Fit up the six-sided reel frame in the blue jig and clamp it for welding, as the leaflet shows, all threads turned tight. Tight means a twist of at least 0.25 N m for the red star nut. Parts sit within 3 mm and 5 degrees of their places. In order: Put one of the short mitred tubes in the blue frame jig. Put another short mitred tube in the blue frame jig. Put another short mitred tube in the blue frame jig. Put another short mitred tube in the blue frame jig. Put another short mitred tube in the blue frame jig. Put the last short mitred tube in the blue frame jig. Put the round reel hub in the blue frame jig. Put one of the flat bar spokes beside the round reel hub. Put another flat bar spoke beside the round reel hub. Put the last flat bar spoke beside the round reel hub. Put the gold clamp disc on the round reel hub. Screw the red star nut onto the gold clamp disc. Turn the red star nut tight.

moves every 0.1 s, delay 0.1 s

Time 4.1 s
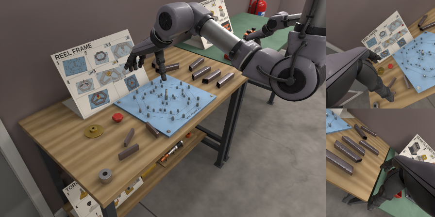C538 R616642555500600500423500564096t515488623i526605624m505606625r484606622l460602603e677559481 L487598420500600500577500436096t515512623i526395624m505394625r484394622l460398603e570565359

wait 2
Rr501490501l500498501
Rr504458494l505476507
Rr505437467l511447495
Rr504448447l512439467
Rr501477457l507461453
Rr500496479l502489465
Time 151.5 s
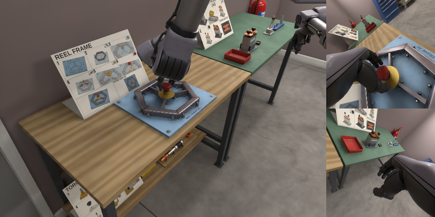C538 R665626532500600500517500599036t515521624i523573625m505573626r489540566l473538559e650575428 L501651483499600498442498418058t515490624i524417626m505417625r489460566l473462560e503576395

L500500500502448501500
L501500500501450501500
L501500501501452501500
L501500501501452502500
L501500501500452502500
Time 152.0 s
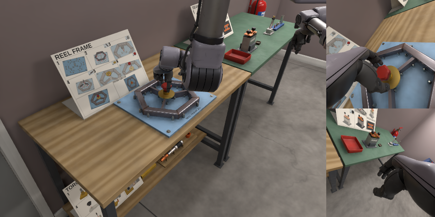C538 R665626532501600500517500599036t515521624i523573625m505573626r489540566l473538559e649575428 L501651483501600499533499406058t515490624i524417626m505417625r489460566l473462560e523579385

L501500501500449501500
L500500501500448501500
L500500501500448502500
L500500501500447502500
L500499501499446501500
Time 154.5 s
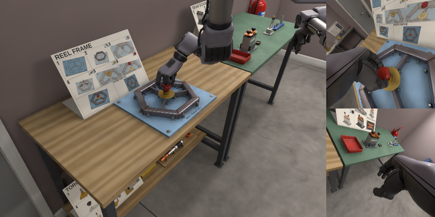C538 R665626532501600500517500599036t515521624i523573625m505573626r489540566l473538559e649575428 L501651484501600499593499538038t515481624i523427625m505428625r489460561l473462556e537575420

L500501499501553500500
L500501499500552500500r500499497l500499498
L500501499500553500500
L500501499501553500500
L500500498501551499500r500499499l500499498
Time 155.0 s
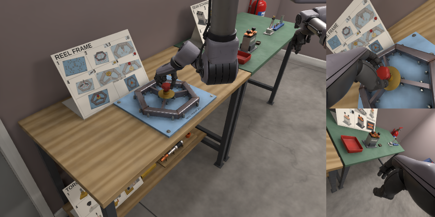C538 R665626532500600500517500599036t515521624i523573625m505573626r489540566l473538559e650575428 L501651484500600499582499442038t515480624i523427625m505428625r488459557l473461553e536580395

L500500498501549499500
L500501498501548500500
L500501498500547500500r500499499l500499499
L500500499500548499500
L500501499500549499500
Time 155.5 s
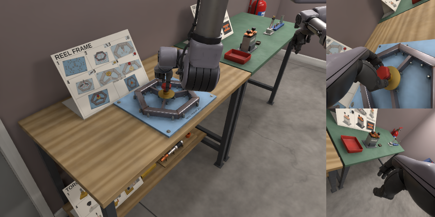C538 R665626532501600500517500599036t515521624i523573625m505573626r489540566l473538559e650575428 L501652484499600500503500400038t515480624i523426625m505428625r488458556l472460551e521579385

L500501498499551499500
L500500498499553499500
L500500498499553499500
L499500499499554499500
L499500499499553499500
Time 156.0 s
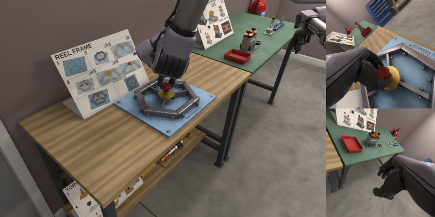C538 R665626532501600500517500599036t515521624i523573625m505573626r489540566l473538559e649575428 L501652484498600501419499441038t515480624i523427625m505428625r488457556l472460551e502575397

L499500499499553499500
L499500499499554499500
L499500499499553500500
L499500499499552501500
L499500499498552501500
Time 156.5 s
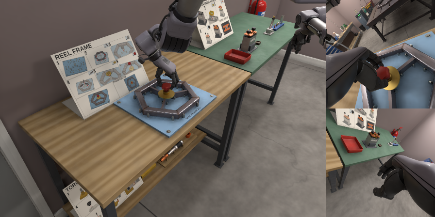C538 R665626532501600500517500599036t515521624i523573625m505573626r489540566l473538559e649575428 L501652484500600502407499537038t515480624i523426625m505428625r488457556l472460551e506570426

L499500499498551501500
L500500499499542501500
L500500499499530501500
L500500499499517501500
hold
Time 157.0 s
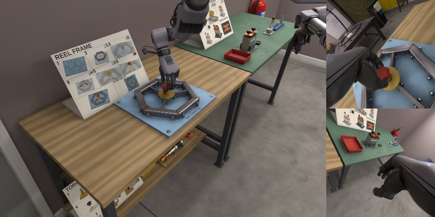C538 R665626532501600500517500599036t515521624i523573625m505573626r489540566l473538559e649575428 L501652484500600501458500591038t515480624i523427625m505428625r488457556l472460551e518562445

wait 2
Lt502480496i499510498m500510497
Lt500499500i500501500m500501500
Lt500501500i500499500m500499500
hold
Lt500499500i500499500m500499500
Lt500500499i500499500m500499500
Lt500504500i500495500m500495500
Lm500494500r500502505l500501504
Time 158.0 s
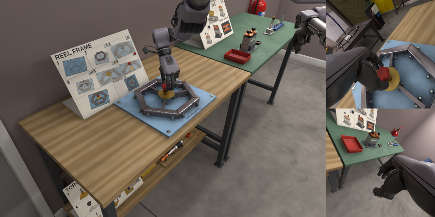C538 R665626532501600500517500599036t515521624i523573625m505573626r489540566l473538559e649575428 L501652483500600500459500591044t514484624i523425625m505426626r488457556l472460551e519562445

Lt501502500i500497500m500496500r500503506
Lt501499500i500501500m500499500r500502508l500501504
L500500501500496500500t500502500i500497500m500497500r500501506l500501504
L500500501500488500500t500503500i500496500m500496500r500500504l500501504
L499500500500475500500l500501503
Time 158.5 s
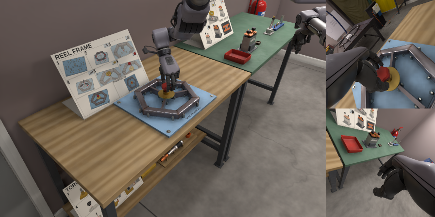C538 R665626532501600500517500599036t515521624i523573625m505573626r489540566l473538559e649575428 L501652483500600500455500589052t515487624i523420626m505420626r489460565l473461557e519562445

L499500499500461500500i500498500l500501502
L499500499501451500500
L500500499501448499500
L500500499501448499500
L500500500501448499500
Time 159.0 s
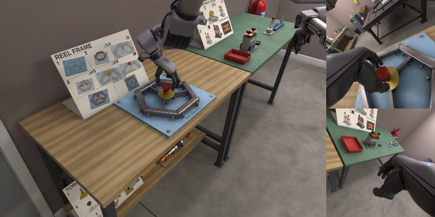C538 R665626532500600500517500599036t515521624i523573625m505573626r489540566l473538559e650575428 L501652483499600500407499537057t515489624i524417625m505417626r489460566l473462559e508569430

L500500499501448499500
L501500499501447499500
L501500500501447499500
L500500500501446499500
L500500500502446500500
